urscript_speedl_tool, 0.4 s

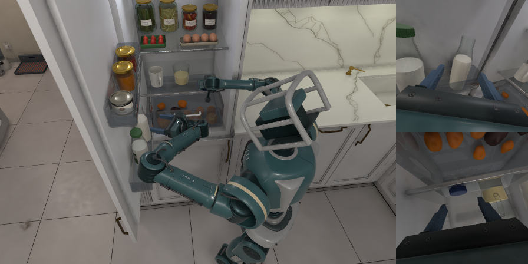R 42 873 1220, -17 57 80, -98 -1 -21, 72. L -176 793 813, -92 18 35, 36 0 93, 81. Camera 1145, 0 72 69, 100 0 0

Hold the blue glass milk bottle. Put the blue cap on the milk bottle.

speedl(in_tool([0.011, -0.005, 0.043, 0.22, -0.10, 0.13]), a=5) # right
rq_move(88) # right
speedl(in_tool([-0.029, 0.002, 0.113, 0.00, 0.00, 0.00]), a=5) # left
rq_move(67) # left
